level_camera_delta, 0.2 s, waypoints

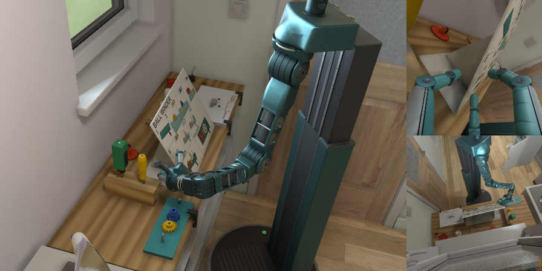R -38 1008 1155, -12 30 95, 92 -33 22, 60, tips 0 -38 153, 34 19 152, -33 19 153. Base. Camera 1927, 4 60 80, 100 -6 0

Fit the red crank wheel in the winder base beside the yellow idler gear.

R508502525500500500499t500500500i500500500m500500500 B500500500
